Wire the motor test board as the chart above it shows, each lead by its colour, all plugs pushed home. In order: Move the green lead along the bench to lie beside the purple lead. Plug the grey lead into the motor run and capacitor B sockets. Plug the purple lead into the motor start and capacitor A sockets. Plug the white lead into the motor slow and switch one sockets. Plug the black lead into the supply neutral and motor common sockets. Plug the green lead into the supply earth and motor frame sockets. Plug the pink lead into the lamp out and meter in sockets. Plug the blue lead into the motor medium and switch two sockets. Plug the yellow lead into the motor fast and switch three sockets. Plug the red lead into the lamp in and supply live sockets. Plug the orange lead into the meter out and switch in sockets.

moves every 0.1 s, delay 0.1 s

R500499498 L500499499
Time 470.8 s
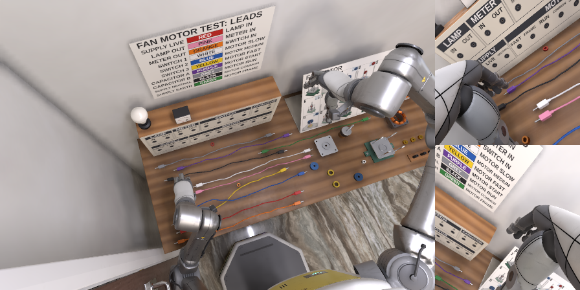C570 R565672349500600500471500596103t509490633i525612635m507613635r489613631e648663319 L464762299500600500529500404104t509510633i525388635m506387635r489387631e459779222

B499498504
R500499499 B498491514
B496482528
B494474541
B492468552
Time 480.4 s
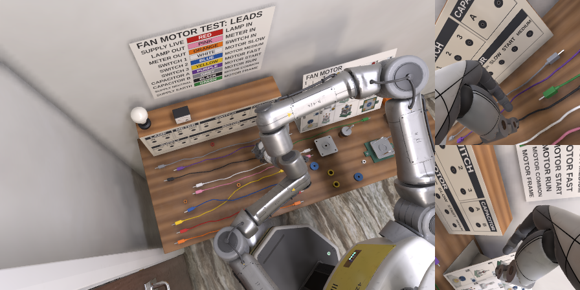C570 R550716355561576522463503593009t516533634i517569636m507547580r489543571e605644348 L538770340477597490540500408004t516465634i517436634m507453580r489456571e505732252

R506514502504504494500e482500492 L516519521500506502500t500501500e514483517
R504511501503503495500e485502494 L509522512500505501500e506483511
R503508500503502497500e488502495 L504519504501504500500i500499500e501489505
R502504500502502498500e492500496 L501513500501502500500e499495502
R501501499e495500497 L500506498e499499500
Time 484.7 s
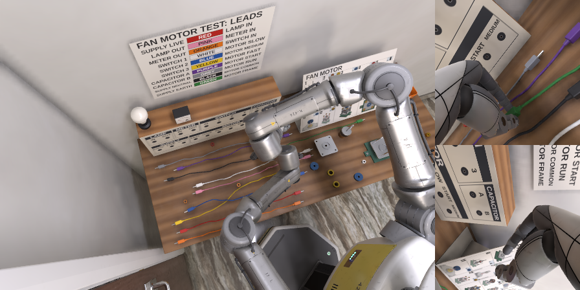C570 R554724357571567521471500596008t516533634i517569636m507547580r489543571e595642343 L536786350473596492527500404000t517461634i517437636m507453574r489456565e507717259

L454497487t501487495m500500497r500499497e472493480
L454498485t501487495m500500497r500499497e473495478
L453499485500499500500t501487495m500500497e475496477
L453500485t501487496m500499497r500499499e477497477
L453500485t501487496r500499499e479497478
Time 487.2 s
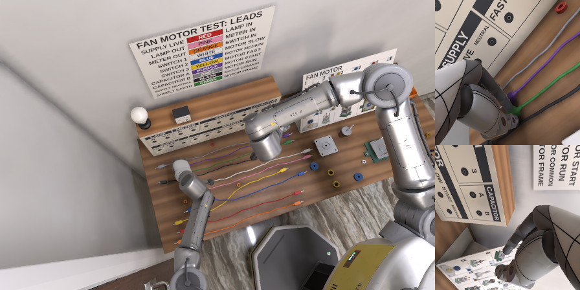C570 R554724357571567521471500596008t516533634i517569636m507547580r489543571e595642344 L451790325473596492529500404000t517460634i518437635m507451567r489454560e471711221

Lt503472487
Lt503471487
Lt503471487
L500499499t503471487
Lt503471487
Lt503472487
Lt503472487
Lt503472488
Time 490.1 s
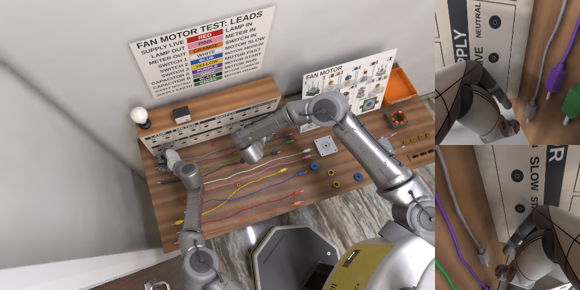C570 R550783371571567522470500596008t516533634i517569636m507547580r489543571e578682348 L429783335426567490513499401010t516467634i517431635m507453580r489456571e479712234

R500499499
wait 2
L501499499
R502499500
L502500499
hold
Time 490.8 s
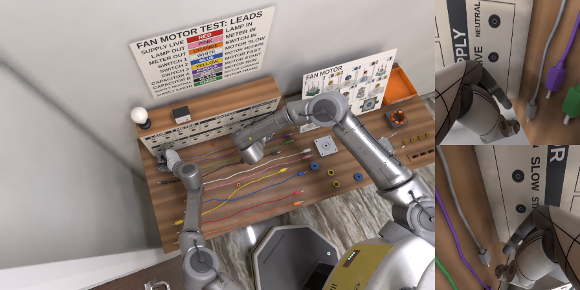C570 R550783371571567522470500596008t516533634i517569636m507547580r489543571e578682348 L428783335426567490512499401010t516467634i517431635m507453580r489456571e479713234

hold
R501501499 L502500500500495500500
R501504499501502500500 L504502501501490500500
R501508500 L504505501501489500500
R501509500500502500500 L502507500500490500500
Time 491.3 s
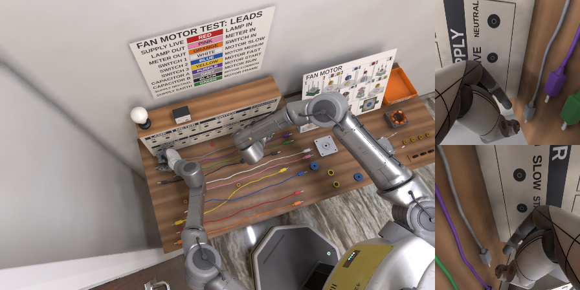C570 R550783371571567522471500596008t516533634i517569636m507547580r489543571e578683348 L429784335427567487517500402010t516467634i517431635m507453580r489456571e481714237

R501509499 L501508499
R501509498 L501508499500498501500
R501508498 L501508498
R500506499 L501507498
R500505499 L500505498
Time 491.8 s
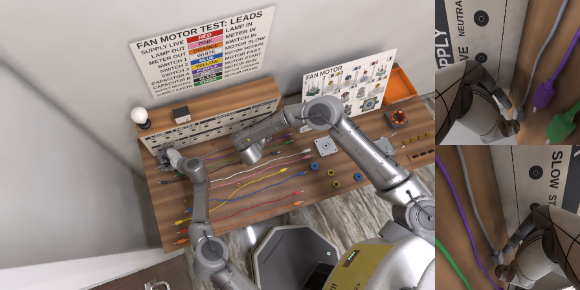C570 R551789371572567520473500596008t516533634i517569636m507547580r489543571e576688347 L430789336429567478529500404010t516467634i517431635m507453580r489456571e487720241

R501504499 L501504499
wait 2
Li500501500
hold
Rt500501500i500498500 Lt500498500
Rt501504500i501495500 Lt501495500i500504500
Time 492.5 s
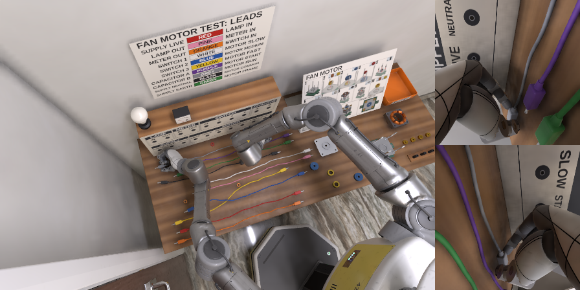C570 R551791371572567520473499596008t516533634i517569636m507547580r489543571e576689347 L430791336429567479529500404010t516467634i517431635m507453580r489456571e488722242

Ri501494500
R501500499t501504500i501493499 Lt501495500i501505500
Rt501504500i501492499 Lt501495500i501505500
Ri501493499 Lt501495500
Rt500504499i501494498 Lt500495498i500505498
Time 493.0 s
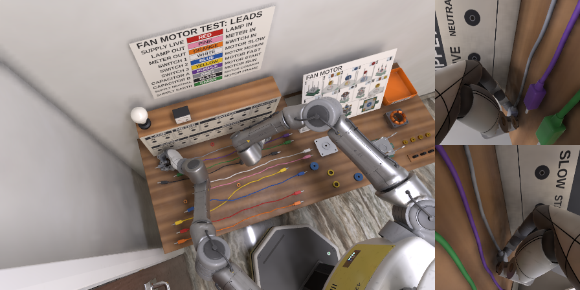C570 R551791371572567520473499596002t516537634i517564636m507547580r489543571e576689347 L430791336429567479529500404002t516462635i517435636m507453580r489456571e488721242

Rt501515494i503483493m500500498r500500498 Lt501484494i502516494m500500498r500500497
Rt503526489i505474488m500500496r500500497 L500498498t503475489i505525489m500500496
R501499499500498499500t503529487i505472486r500500497 L501494498t502482493i503516494r500500497
R500497498499496499500t503528488m500500497r500500497 L502489499t501486495i502512495m500500497r500500497
R500494498499493499500t503527488i505472487m500500497r500500497 L504482499500501500500t501488496i502512496m500500497r500500497e496487499
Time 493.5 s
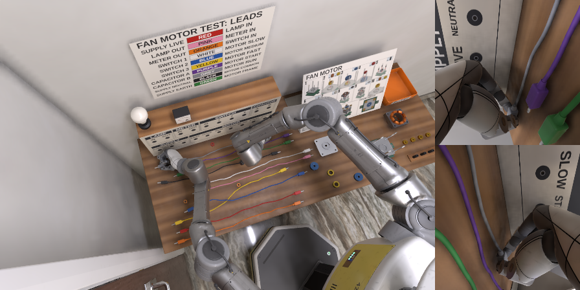C570 R551791371572566522471500596000t517539634i518562635m507547576r489543568e576689347 L430790336429567479529500404000t517461634i517437635m507452576r489456568e487721241

R500492497499491498500t502524490i503475489m500500497r500500497 L507476497500502500500t501488496m500500497r500500497e491481495
R500489497499488498500t501516494i501483493m500500497r500501497 L512476495500506500500t501486495i502514495m500500497r500499497e486480489
R500487497498486497500t501511496i501487495m500500497r500501497 L517479493500509500500t501486496m500500497r500499497
R500486497498486497500t501511496m500500497r500501497 L523484491500513499500t501483494i503517493m500500497r500499497
R500486497499486497500t501512496m500500497 L528488490500516499500t501481493i503519492m500500497r500499497
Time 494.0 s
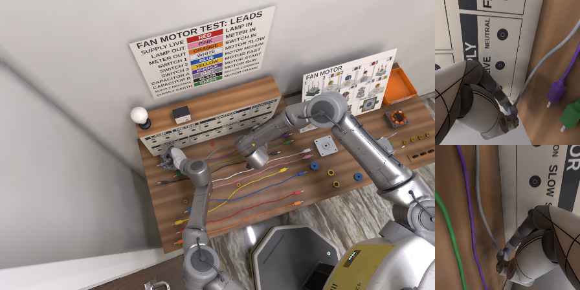C570 R550786371569564535452504587000t517538634i517562635m507547572r489544563e577682347 L436779334426566487518500402000t517461634i517437635m507452572r489455563e480710235

R500487496499485497500t501513496m500501497r500501498 L530491489500518500500t502477491i504522491m500500497
R501487495498485497500 L531492489500519500500t502475489i504524489m500499497r500499499
R502485494498486497500 L531493489500518499500t503472488i505527488e488490478
R504485492498486497500t502513496r500501499 L530492489499518499500t503473488i504527487
R505485491498485497500 L530492491499519499500t502473489
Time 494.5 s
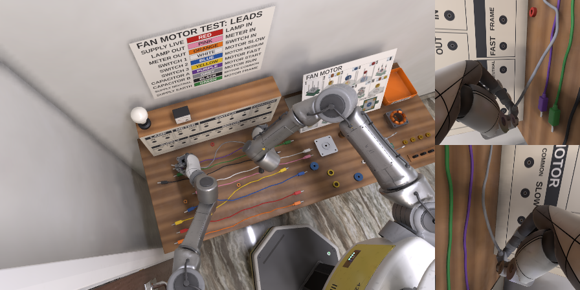C570 R550779369560562551430510570001t517538634i517562635m507548568r489546560e580672347 L452774330426567512484501401000t517460634i520437635m507451568r489454561e470703221

R505484489498485497500 L530493493500519499500t503473488
R505483489499486497500 L529495497500519500500t503473488
R506484489499486497500 L528497503500519500500t503473488
R506484489498486497500e516486505 L528499508500519499500t503473488
R506484489498485497500e522490509 L527500512500518499500t502473488
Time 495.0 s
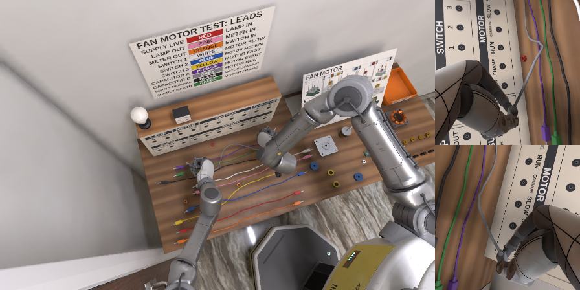C570 R552770364547560565413516547001t517538634i517562635m507548568r489546560e585661347 L468771329435566537451500413000t517460634i517437635m507451567r489454561e466701213

R506484489498485497500t502515495i502486495e521488507 L527500514500519500500t502473488
R506484490498486497500t502518494i503483494 L527500514500519500500t502473488
R506484489498486497500t502516495i502485495m500501499 L526500514500519499500t502473488
R506484489499485497500t502512496i502487495e522487504 L526500514500519499500t502473488
R506483491499485497500t502512496e529491508 L526500514500519500500t502473488
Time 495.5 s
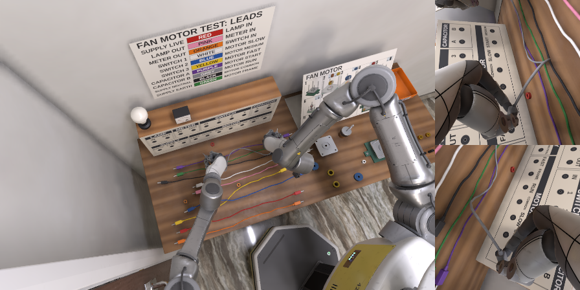C570 R554762359530561573405523520001t517539634i517562636m507549568r489546560e596652349 L483772338452567557424500435000t517460634i517437635m507451567r489454561e468702216

R506483493498486497500t502513496i503485495e531489507 L527500515500519500500t502473488
R505483495498486497500t502517494i503483493e533490506 L525500515500518500500t502473488
R503483498498485497500t502520493i503480492e537492506 L522501515500516499500t502473488
R502483502498485496500t503522491i504477490e537489504 L516503519500513499500t502473488
R502482505498486497500t503525490i505475489e533486499 L509505522500510500500t502473488
